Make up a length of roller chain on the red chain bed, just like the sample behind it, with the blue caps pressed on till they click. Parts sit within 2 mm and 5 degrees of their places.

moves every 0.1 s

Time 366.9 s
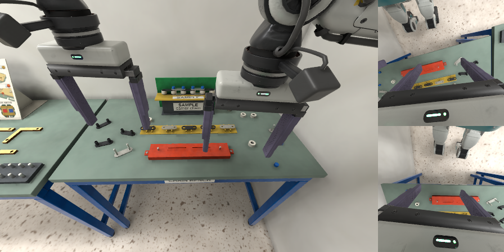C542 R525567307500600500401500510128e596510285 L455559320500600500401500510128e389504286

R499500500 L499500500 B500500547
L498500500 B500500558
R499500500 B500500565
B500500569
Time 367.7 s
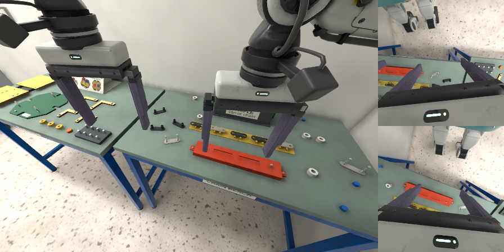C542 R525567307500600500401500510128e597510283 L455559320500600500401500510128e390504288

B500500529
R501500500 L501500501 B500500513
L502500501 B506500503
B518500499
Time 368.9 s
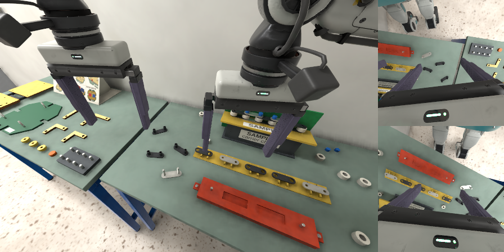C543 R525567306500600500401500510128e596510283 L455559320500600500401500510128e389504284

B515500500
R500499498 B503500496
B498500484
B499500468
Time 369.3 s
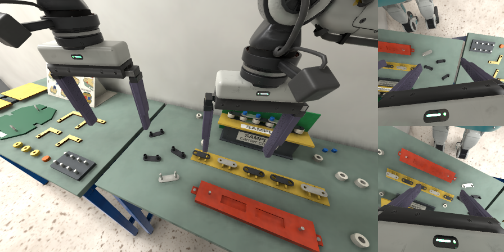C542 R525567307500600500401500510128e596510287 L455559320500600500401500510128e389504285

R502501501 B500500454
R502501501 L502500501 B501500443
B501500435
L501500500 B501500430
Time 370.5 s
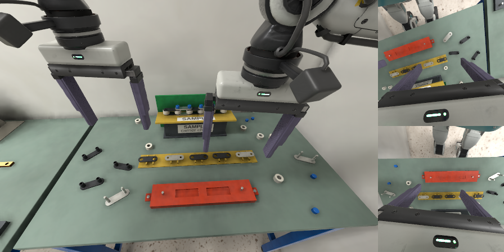C542 R525567306500600500401500510128e597510285 L455559320500600500401500510128e390504287

hold
hold
R500500500
hold
hold
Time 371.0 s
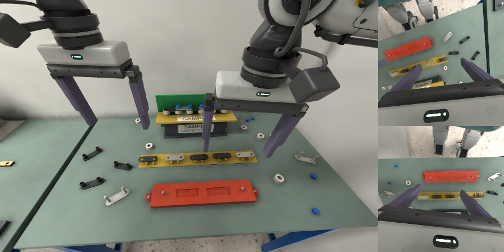C542 R525567306500600500401500510128e597510285 L455559320500600500401500510128e389504286

B504500503
B515500511
B528500520
B532501523
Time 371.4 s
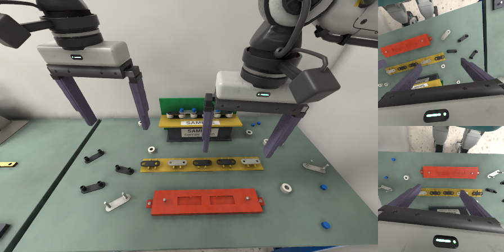C542 R525567306500600500401500510128e597510282 L455559320500600500401500510128e390504285

B524501517
hold
hold
hold
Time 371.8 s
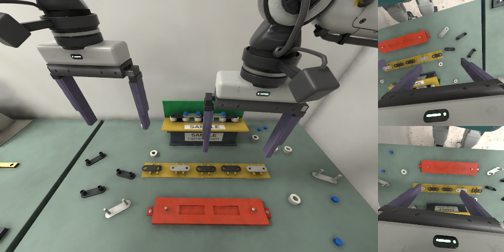C542 R525567307500600500401500510128e596510286 L455558320500600500401500510128e389504287

hold
hold
hold
R507503500500501500460 L499506496500498500460
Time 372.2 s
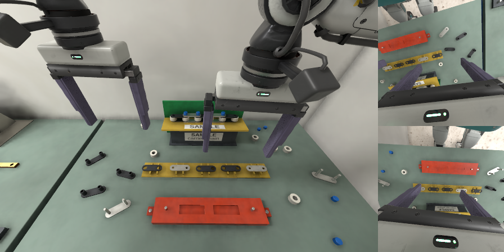C542 R525567307500600500401500511128e597510285 L455559320500600500400500510128e389504286

R515507502500501500460 L497514492499495500460
R528512504500502500460 L494526486498490500460
R541517505500504500500 L491537479497486500500
R552522506500505500471 L489548472496483500471
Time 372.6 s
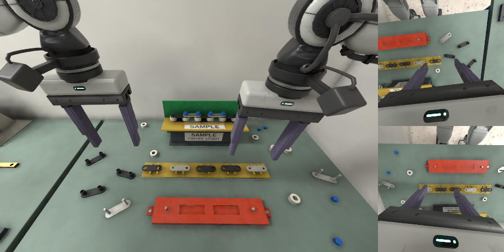C542 R543574309499600500401499516088e611518277 L451575311500600496401500489087e382511283

R559526507500505500500e539521468 L488554468496480500500e479521487
R563527507500505499500e537520464 L487557467496479499500e478523484
R563527507500506499500e532520463 L487556467496479499500
R563527508500506499500e527521464 L488550471496481499500
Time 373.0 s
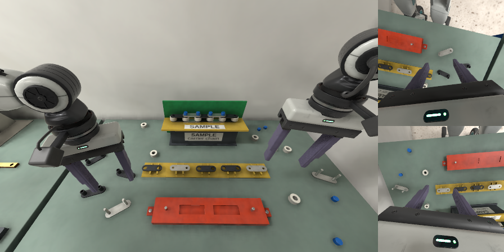C542 R567585312499600500403499523079e623525265 L447597298503600491407500462078e376519278

R564527508500506499500e522518465 L490542476497484499500
R564527508500505499500 L493529483498489499500
R563527508500505499500 L496517489499494499500
R563527508500506499500 L498508495500497500500
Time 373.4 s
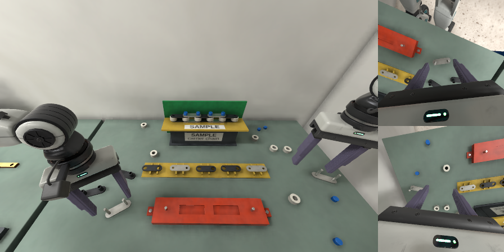C542 R595597315499600500405500531079e631532251 L444608291506599490414500449078e371527273

R562526508501506499500 L499502499500499500500
R556523508501505499500
R547520507501504499500
R532514505500503499500 L500500500
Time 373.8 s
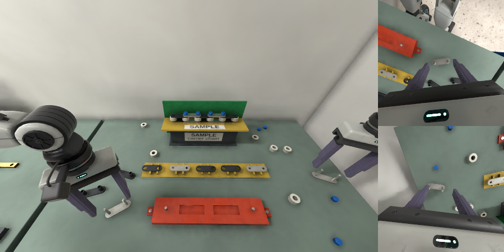C542 R617607318500600500407500538079e633536244 L444608291506599490414500449078e370527273

R519508504
R508503502
R502500501
R500499501501501500500
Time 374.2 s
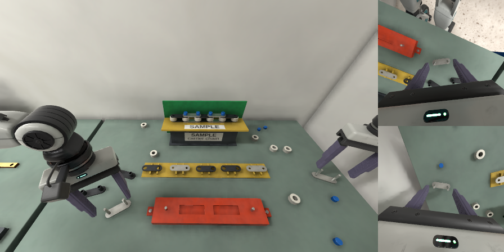C542 R621608318500600500408500538079e633537244 L444608291506599490414500449078e370527273

hold
R500500500 L500501500
L500505501
L500510501500501500500
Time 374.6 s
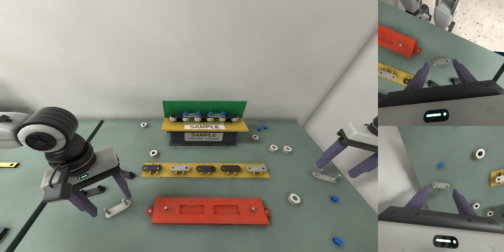C542 R621608318500600500408500539079e633537244 L444610292506599490414500449078e370527273

L500518500
L500523500
L500520500
L500513500
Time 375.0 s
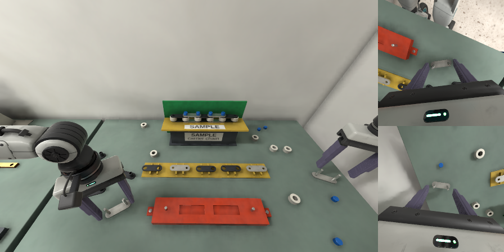C542 R621608318500600500408500539079e633537244 L444618292506599489414500450078e371530275

L500506500
hold
hold
L500500500500500500466
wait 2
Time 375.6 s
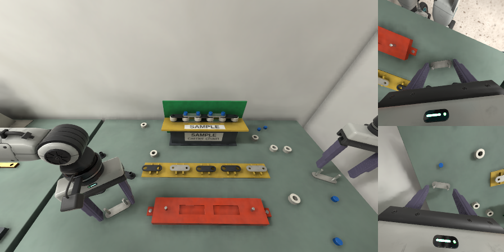C542 R621608318500600500408500539079e633537244 L444619292506599490414500450078e371530276

hold
hold
hold
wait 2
L500493500
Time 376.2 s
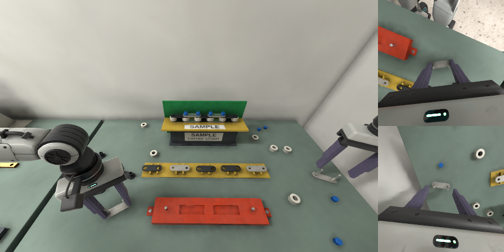C542 R621608318500600500408500539079e633537244 L444619291506599489414500450057e371530275

L500486500
L500477500
L503472500500501500500
L512477500500503500500e508484509
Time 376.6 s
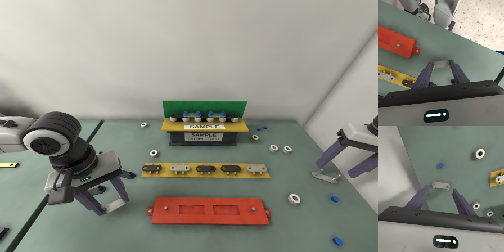C542 R621608318500600500408500539079e633537244 L444610292506599490413500450057e371528274

L523487499500506500500e519483524
L537494500500510500500e535482540
L550498499499514500500e548482550
Re500496501 L559500498500516500500e561485552
